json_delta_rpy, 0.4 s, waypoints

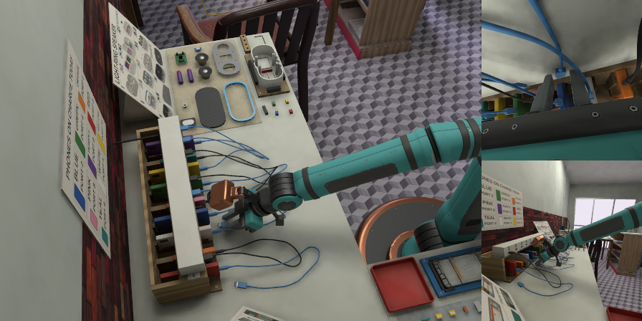R 723 -248 870, 67 -25 -70, 35 94 0, 26. Camera 889 310 1964, -21 -55 -81, -92 39 -3

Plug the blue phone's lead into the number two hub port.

{"arm": {"position": {"x": 2.0, "y": -0.9, "z": -3.6}, "rotation": {"roll": -0.1, "pitch": 0.0, "yaw": 0.0}}}
